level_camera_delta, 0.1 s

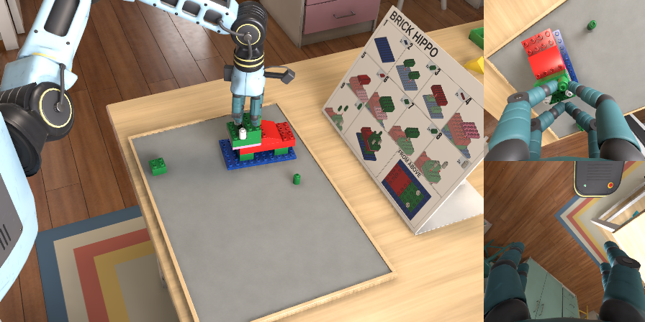R -168 567 40, 0 100 0, 33 0 95, 112, tips 19 -66 131, 19 66 131, -19 66 131, -19 -66 131. L 14 781 936, 0 100 0, -15 0 -99, 10, tips 18 11 131, 19 -16 131, -19 -5 130, -19 7 130. Base. Camera 913, 0 70 72, 100 0 0

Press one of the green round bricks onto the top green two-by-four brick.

R500500500 L501499500500500500490t500492497i500514495m500510495r500489495 B500500500
